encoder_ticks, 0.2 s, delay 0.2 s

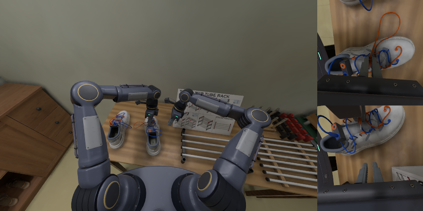R joints 36 67 75 99 -57 79 -21, 429 -76 932, -22 36 -91, 94 -18 -30, 13. L joints -2 54 33 87 -41 81 131, 436 58 927, -28 13 -95, 94 -19 -30, 7. Torso joints 526. Base. Head 0 49. Camera 52 -1 1538, 66 0 -75, 0 -100 0
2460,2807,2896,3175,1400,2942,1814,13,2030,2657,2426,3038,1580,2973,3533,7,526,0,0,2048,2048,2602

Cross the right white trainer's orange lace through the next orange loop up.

2460,2817,2900,3177,1389,2943,1821,13,2031,2659,2426,3040,1579,2969,3532,0,526,0,0,2048,2048,2602
